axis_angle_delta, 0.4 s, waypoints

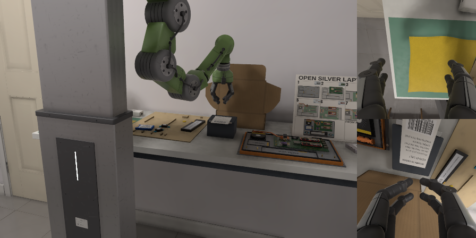R 479 -307 951, 23 5 -97, -28 96 -2, 13, tips 18 -14 146, 18 15 147, -18 14 146, -18 -14 146. L 406 385 935, 0 0 -100, 5 -100 0, 126, tips 18 74 147, 18 -74 147, -18 -74 147, -18 74 147. Base. Camera -844 -563 1220, 91 32 -26, 33 -94 1

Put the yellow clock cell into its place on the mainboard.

right position: 3.8 15.5 -6.0; rotation: 0.04 0.05 -1.00 17.0; gripper: 1.3; thumb: 0.0 0.0 0.0; index: 0.0 0.0 0.0; middle: 0.0 0.0 0.0; ring: 0.0 0.0 0.0
left position: 0.0 0.0 0.0; rotation: -0.85 -0.52 0.06 0.1
